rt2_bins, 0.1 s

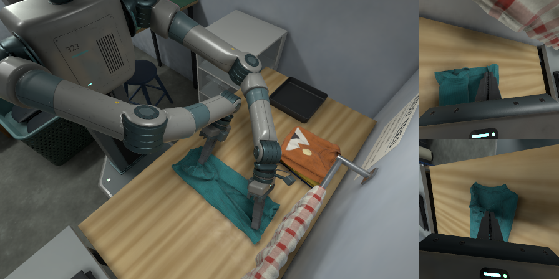R 498 85 817, 0 -55 -84, 5 84 -55, 3. L 799 26 806, 36 -54 -76, 0 -81 58, 3. Base. Camera 822 -233 1608, -39 43 -82, 75 67 0

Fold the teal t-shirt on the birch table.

0 128 128 129 128 128 128 199 128 128 129 128 128 128 200 128 128 128
